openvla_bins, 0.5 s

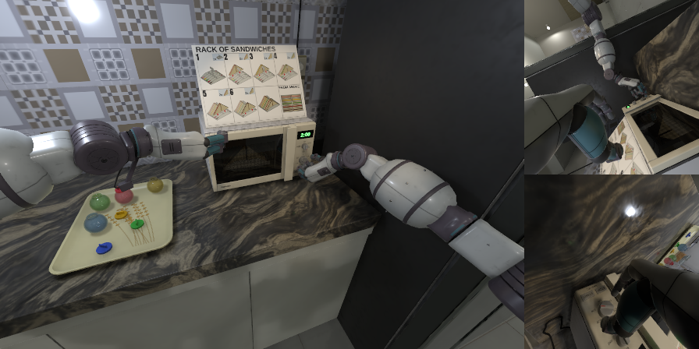R 187 -48 886, -21 -38 90, -75 65 10, 30, tips 22 23 153, 21 93 155, 9 54 92. L -156 -100 595, 20 -36 91, -98 -10 17, 56, tips 22 -20 153, 30 -96 155, 6 -96 154. Base. Head -1 32. Camera 527, 0 -85 -53

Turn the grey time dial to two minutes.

91 136 52 128 128 128 66 128 128 128 128 128 128 128 128 128 128 128 128 128 128 128 120 128 128 128 128 128 128 128 128 128 128 128 128 128 128
